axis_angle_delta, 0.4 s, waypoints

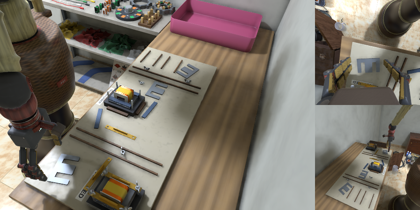R 455 -340 72, 0 0 -100, -25 97 0, 106. Base. Camera 875 -547 692, -26 64 -72, 91 41 4

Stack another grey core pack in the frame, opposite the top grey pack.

position: 0.2 0.4 -4.2; rotation: -0.90 0.00 0.44 0.3
base: 0.0 0.0 0.0
